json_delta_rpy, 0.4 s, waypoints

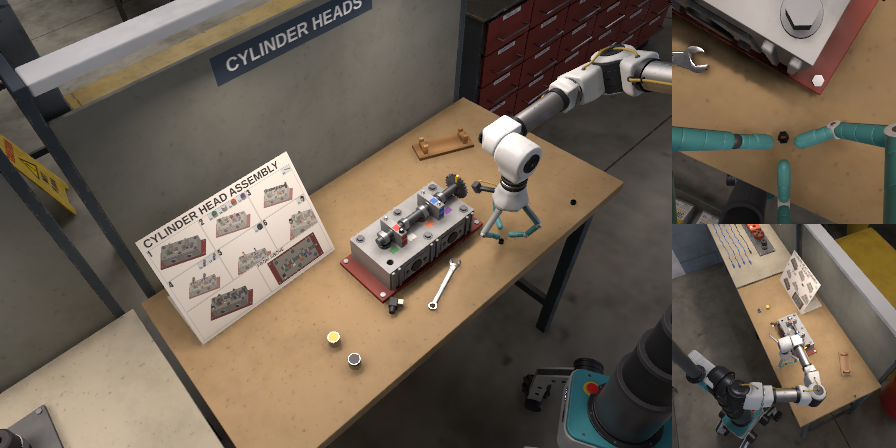R 431 -156 853, 0 0 -100, -50 -87 0, 26, tips 0 -19 167, 17 10 167, -17 9 168. Base. Camera 398 783 1952, 32 -58 -75, -92 -38 -10

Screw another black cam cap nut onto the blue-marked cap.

{"arm": {"position": {"x": -1.2, "y": -0.8, "z": -23.3}, "rotation": {"roll": 0.1, "pitch": 0.0, "yaw": 12.6}, "thumb": {"thumb_x": 0.0, "thumb_y": -0.2, "thumb_z": 0.1}, "index": {"index_x": 0.0, "index_y": 0.1, "index_z": -0.1}, "middle": {"middle_x": 0.5, "middle_y": 0.2, "middle_z": -0.1}}, "base": {"forward": -0.2, "left": -0.2, "turn_left": 0.0}}
